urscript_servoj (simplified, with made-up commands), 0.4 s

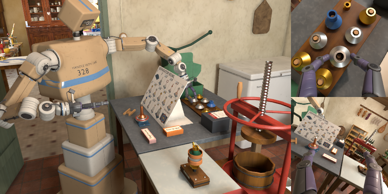R joints -16 43 25 128 -51 19 118, 358 -232 1062, 55 83 -9, 78 -47 41, 126, tips 0 -74 146, 0 74 147. L joints 95 47 -131 64 -30 9 -157, 562 475 870, 46 -4 -89, -8 -100 0, 52, tips 0 35 146, 0 -33 146. Torso joints 523. Base. Camera 1073 -1030 1492, -48 80 -36, 87 50 -3
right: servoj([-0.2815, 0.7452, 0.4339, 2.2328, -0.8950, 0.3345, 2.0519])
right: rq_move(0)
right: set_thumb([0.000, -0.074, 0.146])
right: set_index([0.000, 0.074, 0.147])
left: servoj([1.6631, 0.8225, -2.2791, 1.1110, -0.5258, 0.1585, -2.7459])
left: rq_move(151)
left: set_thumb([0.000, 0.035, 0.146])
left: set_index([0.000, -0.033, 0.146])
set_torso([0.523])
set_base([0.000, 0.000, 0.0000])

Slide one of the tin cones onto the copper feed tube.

left: servoj([1.9321, 0.8787, -2.2155, 1.4132, -0.8410, -0.0136, -2.4851])
left: rq_move(180)
left: set_thumb([0.000, 0.023, 0.143])
left: set_index([0.000, -0.016, 0.142])
set_base([0.000, 0.000, 0.0006])
